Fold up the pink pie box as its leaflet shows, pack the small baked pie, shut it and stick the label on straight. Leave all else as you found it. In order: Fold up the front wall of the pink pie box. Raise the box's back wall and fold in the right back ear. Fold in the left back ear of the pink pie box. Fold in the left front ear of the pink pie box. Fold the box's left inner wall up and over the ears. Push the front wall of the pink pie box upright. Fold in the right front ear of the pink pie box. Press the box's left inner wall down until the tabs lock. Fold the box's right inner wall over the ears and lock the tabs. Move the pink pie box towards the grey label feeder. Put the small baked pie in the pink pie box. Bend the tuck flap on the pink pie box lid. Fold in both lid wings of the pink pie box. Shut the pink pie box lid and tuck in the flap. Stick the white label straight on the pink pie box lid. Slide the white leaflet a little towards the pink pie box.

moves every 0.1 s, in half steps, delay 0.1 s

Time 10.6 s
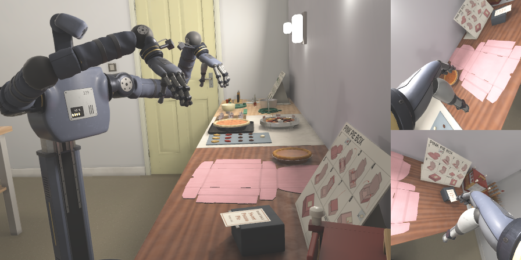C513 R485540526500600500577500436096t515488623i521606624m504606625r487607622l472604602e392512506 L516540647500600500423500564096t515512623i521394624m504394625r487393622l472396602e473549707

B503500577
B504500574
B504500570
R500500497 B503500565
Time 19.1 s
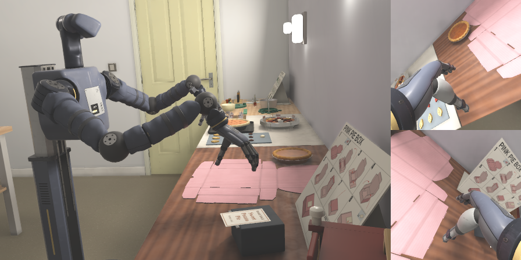C513 R528597532490599503597511480096t515488623i521606624m504606625r487607622l472604602e435571516 L518592677489599502403489520096t515512623i521394624m504394625r487393622l472396602e439571730

R513530498 L577514429
R510532498 L578514431
R510534498 L580514432
R508534497 L578518431
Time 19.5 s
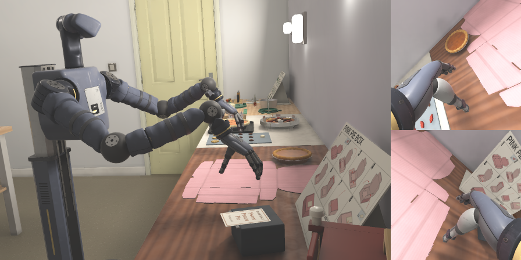C513 R530604531489599502597511480096t515488623i521606624m504606625r487607622l472604602e435572518 L535595662489599502403489520096t515512623i521394624m504394625r487393622l472396602e455574712

R507534498 L577522432
R504534498 L571540441
R503534500 L563560452
R504534501 L544584470
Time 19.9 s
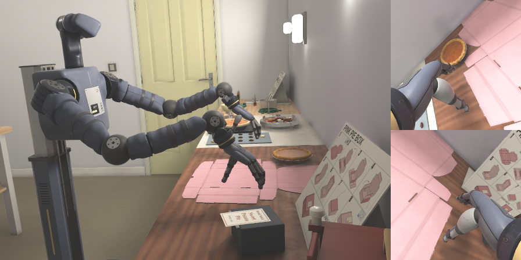C513 R532612531489599502597511480096t515488623i521606624m504606625r487607622l472604602e435574520 L551602647489599502403489520096t515512623i521394624m504394625r487393622l472396602e466572693

R504532501 L525596491
R503520500 L510570501
R500506500 L502528504
hold
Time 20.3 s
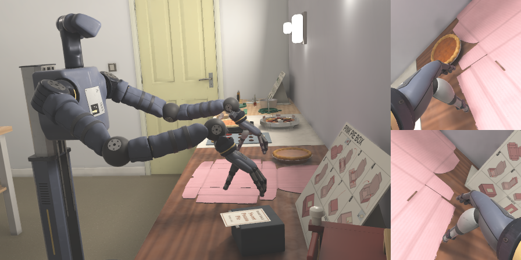C513 R533617531489599502597511480096t515488623i521606624m504606625r487607622l472604602e435576522 L556617644489599502403489520096t515512623i521394624m504394625r487393622l472396602e467575685

L497500503500500500500
hold
R500502500 L501502501
R501514499 L501514501
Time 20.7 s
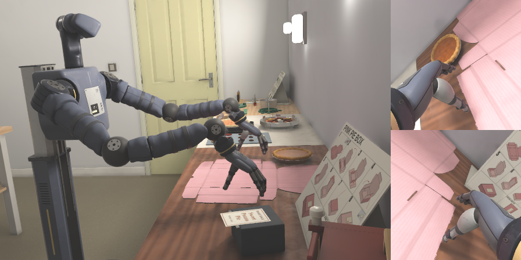C513 R532617531490599502597511480096t515488623i521606624m504606625r487607622l472604602e435576522 L556617644490599502403489520096t515512623i521394624m504394625r487393622l472396602e466575685

R501528499 L501528499
R501534499 L500536497
R500534500 L499534499
R494522503 L493522502
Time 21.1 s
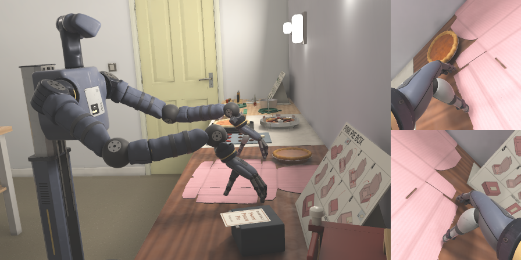C513 R533623530489599502597511480096t515488623i521606624m504606625r487607622l472604602e435578523 L556624644489599502403489520096t515512623i521394624m504394625r487393622l472396602e466576684

R486508503 L485510505
R480508504 L482508505
R479506502 L479508505
R465506503m500496501 L459506506500498503500m500505501
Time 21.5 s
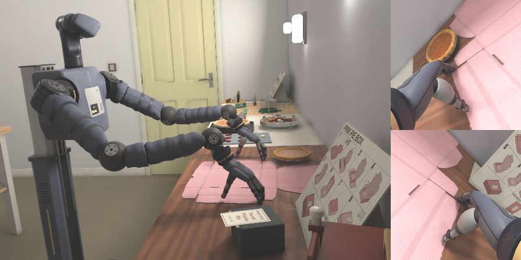C513 R530624531491600502598509480096t515488623i521606624m504610624r487607622l472604602e432580522 L554625645491600502403491520096t515512623i521394624m504390624r487393622l472396602e464579686

R448506503500498503500m500495501 L439506509m500506502e469524548
R437506507m500494502 L430506511502498504500e465524552
R437506507502498504500m500494502 L428506510502498504500m500506502e464522548
R438506508502498504500m500494502 L428506510m500506501
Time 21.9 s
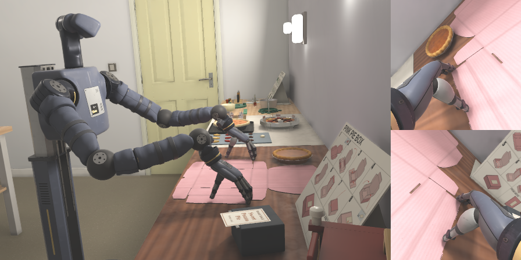C513 R519624533491600502598509481096t515488623i521606624m504609625r487607622l472604602e424585516 L542624646492600502402491519096t515512623i521394624m504391625r487393622l472396602e458584695

R438506508502498504500 L430506511500498506500m500506501
R438506508502498504500m500494501 L430508511500496506500m500506501
R438506508502498504500 L430508511
R438506508m500494501 L428508513
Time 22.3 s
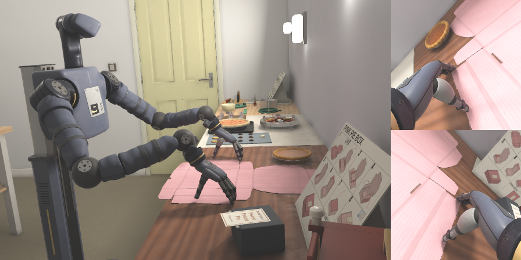C513 R507624534492600502598509483096t515488623i521606624m504607625r487607622l472604602e414588510 L527624648492600502402492517096t515512623i521394624m504393625r487393622l472396602e449588704

R438506511502498504500 L428506513500498506500
R438506511 L430506511m501505501
R441506508500498506500 L434508512502498504500
R461506504m501496501 L456508509502498504500
